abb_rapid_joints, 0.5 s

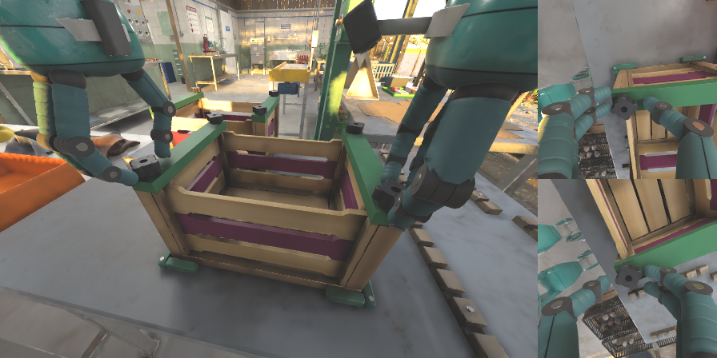R joints 88 50 -70 126 -93 90 -65, 338 -83 191, 0 1 -100, 93 -36 0, 40, tips 0 -29 146, 12 28 147, -12 28 146. L joints 97 74 -87 131 -89 75 67, 350 199 191, 1 0 -100, 99 -17 1, 40, tips 0 29 145, 12 -28 146, -12 -28 147. Torso joints 471. Base. Head 10 36. Camera 194 16 297, 79 14 -59, 18 -98 0
T_ROB_R: MoveAbsJ [87.5,50.2,-69.9,125.9,-92.8,89.6,-65.0], vmax, fine, tool0;
T_ROB_R: g_MoveTo 40.2;
T_ROB_R: Set_thumb [0.0,-29.3,145.8];
T_ROB_R: Set_index [11.5,28.2,146.7];
T_ROB_R: Set_middle [-11.5,27.7,146.2];
T_ROB_L: MoveAbsJ [96.7,74.1,-86.9,131.0,-88.6,74.7,67.3], vmax, fine, tool0;
T_ROB_L: g_MoveTo 40.1;
T_ROB_L: Set_thumb [0.0,29.2,145.4];
T_ROB_L: Set_index [11.5,-28.0,146.4];
T_ROB_L: Set_middle [-11.5,-28.0,146.6];
Set_torso [471.1];
Set_base [0.0,0.0,0.0];
Set_head [10.3,36.3];

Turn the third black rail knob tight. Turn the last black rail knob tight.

T_ROB_R: MoveAbsJ [87.8,50.6,-70.1,125.2,-92.5,89.4,-100.5], vmax, fine, tool0;
T_ROB_R: g_MoveTo 17.5;
T_ROB_R: Set_thumb [0.0,-15.7,142.8];
T_ROB_R: Set_index [11.5,17.4,144.8];
T_ROB_R: Set_middle [-11.5,13.9,145.1];
T_ROB_L: MoveAbsJ [97.3,74.6,-87.3,132.2,-88.7,74.5,103.2], vmax, fine, tool0;
T_ROB_L: g_MoveTo 22.0;
T_ROB_L: Set_thumb [0.0,19.5,145.3];
T_ROB_L: Set_index [11.5,-18.7,146.4];
T_ROB_L: Set_middle [-11.5,-18.6,146.5];
